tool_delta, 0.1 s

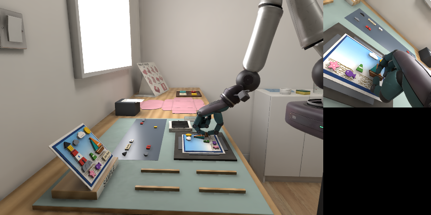R 151 272 756, -11 99 2, -98 -11 13, 1, tips 18 34 106, 19 57 108, 6 44 68, -10 41 61, -21 40 55. Base. Camera 1123, 0 22 98, 100 2 0

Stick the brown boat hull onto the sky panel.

R500500501479501500499t500503499i500497499m500500500r500500500l501500500 B500500500
